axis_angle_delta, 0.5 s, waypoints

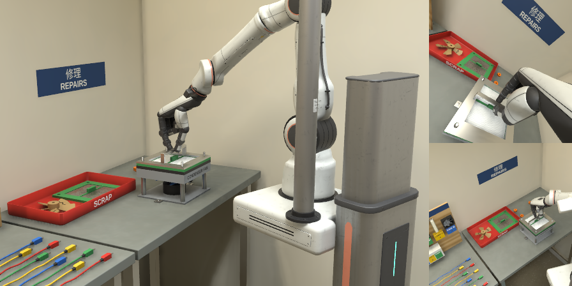R 554 122 165, 1 1 -100, 94 34 1, 0, tips 22 51 175, 23 79 177, 9 64 89, -14 61 80, -31 60 72. Base. Camera -953 1188 605, 75 -62 -23, -64 -77 0

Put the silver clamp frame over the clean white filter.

position: -0.1 0.0 0.0; rotation: -0.29 0.95 -0.13 0.1; gripper: 0.5; thumb: 0.0 -0.4 0.0; index: -0.1 0.4 0.1; middle: 0.0 0.0 0.0; ring: 0.0 0.0 0.0; little: 0.1 -0.1 0.0
base: 0.0 0.0 0.0
